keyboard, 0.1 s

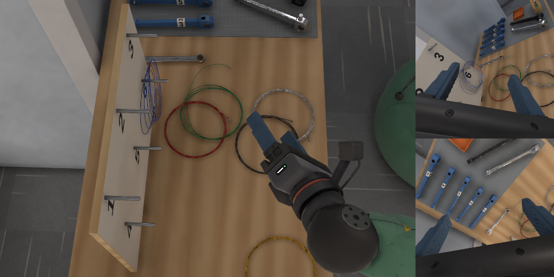R -10 721 795, 0 100 0, 72 0 -70, 110. L 62 726 333, -35 33 88, 64 77 -3, 76. Camera 996, -5 91 41, 100 5 0

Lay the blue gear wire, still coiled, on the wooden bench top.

L> a5 f2 w6 i2 q3 j1 x3
